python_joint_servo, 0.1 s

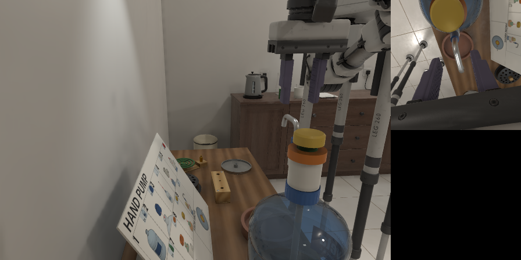R joints -68 118 91 65 62 103 -64, 737 306 421, -3 -4 -100, 90 -44 0, 40. Torso joints 669. Base. Camera 1105 607 504, -45 -84 -31, -88 48 -2
arm.servo_j([-1.181, 2.060, 1.580, 1.128, 1.076, 1.793, -1.117])
arm.gripper.move(0.040)
torso.move(0.669)
base.move(0.000, 0.000, 0.000)

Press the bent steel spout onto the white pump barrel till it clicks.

arm.servo_j([-1.167, 2.074, 1.577, 1.096, 1.071, 1.817, -1.105])
arm.gripper.move(0.060)
